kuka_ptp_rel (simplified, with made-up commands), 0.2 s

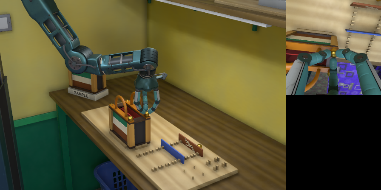R joints 20 26 75 41 -112 81, 499 -81 176, 0 0 -100, 2 -100 0, 13, tips 0 -15 153, 13 7 153, -13 7 153. Torso joints 823. Base. Camera 332 -1420 813, 10 91 -39, 99 -12 -1

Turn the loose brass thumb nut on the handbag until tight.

PTP_REL {A1 0.28, A2 -2.32, A3 3.64, A4 0.34, A5 4.49, A6 7.51}
GRIP(12.8)
